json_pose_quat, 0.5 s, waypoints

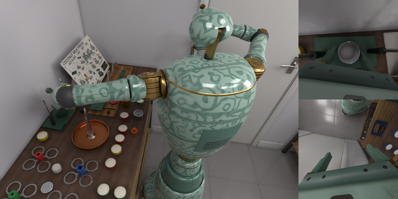R 404 -198 283, 0 0 -100, 0 100 0, 110. L 387 685 59, 33 37 -87, 74 -67 0, 69. Base. Camera -535 432 892, 71 -23 -67, -28 -96 4
{"right": {"position": [0.404, -0.198, 0.283], "rotation": [0.001, 0.000, -1.000, 0.000], "gripper": 0.110}, "left": {"position": [0.387, 0.685, 0.059], "rotation": [0.106, -0.882, -0.393, -0.237], "gripper": 0.069}, "base": [0.000, 0.000, 0.000]}

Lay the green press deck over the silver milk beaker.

{"left": {"position": [0.391, 0.672, 0.102], "rotation": [0.114, -0.864, -0.436, -0.222]}}
